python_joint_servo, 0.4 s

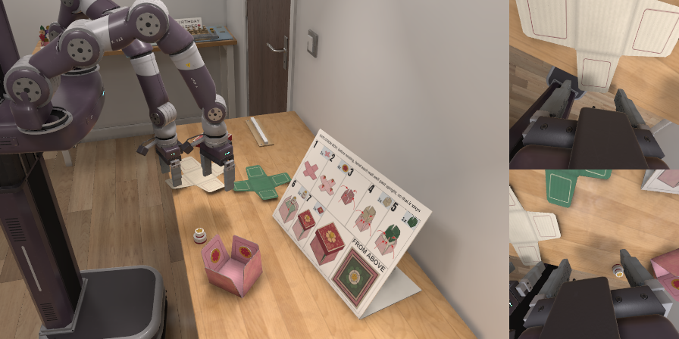R joints -2 58 2 97 0 23 -34, 487 -174 124, -1 0 -100, 59 -81 0, 94. L joints -37 32 72 59 1 17 63, 335 -18 43, 0 0 -100, 44 -90 0, 84. Torso joints 830. Base. Camera 480 -1226 835, 9 83 -55, 99 -11 -1
right.servo_j([-0.037, 1.015, 0.041, 1.687, -0.004, 0.404, -0.586])
right.gripper.move(0.094)
left.servo_j([-0.644, 0.561, 1.251, 1.038, 0.010, 0.288, 1.094])
left.gripper.move(0.084)
torso.move(0.830)
base.move(0.000, 0.000, 0.000)

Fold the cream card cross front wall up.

right.servo_j([-0.180, 0.939, 0.182, 1.945, 0.023, 0.080, 0.235])
left.servo_j([-0.473, 0.597, 1.189, 0.937, -0.002, 0.418, 0.357])
